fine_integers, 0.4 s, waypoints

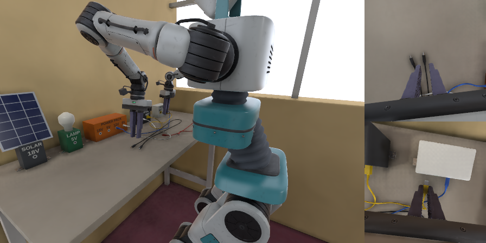R 577 -385 43, 17 0 -99, 0 -100 0, 11. L 441 55 51, -2 17 -98, 99 15 0, 21. Base. Camera -94 585 352, 46 -84 -30, -87 -48 2
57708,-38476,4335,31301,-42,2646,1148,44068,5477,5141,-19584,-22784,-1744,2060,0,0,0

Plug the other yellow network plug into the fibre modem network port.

59571,-38545,4297,31269,-51,2738,49,44065,5499,5176,-19589,-22781,-1742,2060,-3,-1,2
